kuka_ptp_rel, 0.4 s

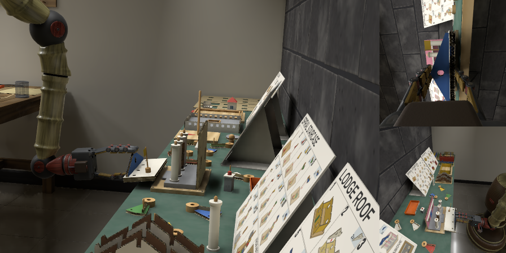R joints -33 51 66 71 54 -101 97, 576 90 48, 93 -34 11, 11 -4 -99, 63. Torso joints 261. Camera 420 -1356 441, 22 96 -19, 98 -21 4

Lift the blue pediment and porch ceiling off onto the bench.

PTP_REL {A1 0.08, A2 2.00, A3 -0.28, A4 -1.85, A5 0.17, A6 -1.36, A7 -0.18}
GRIP(61.2)
